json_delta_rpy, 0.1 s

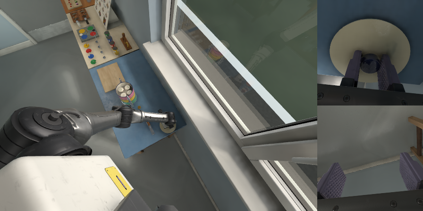R -288 -111 166, 0 0 -100, 42 91 0, 94. L 404 150 24, 1 0 -100, 96 -27 0, 31. Base. Head 46 69. Camera 199 40 1002, 25 26 -93, 72 -69 0

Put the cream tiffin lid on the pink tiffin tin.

{"left": {"position": {"x": 0.1, "y": 0.0, "z": 19.0}, "grip": 0.00}}
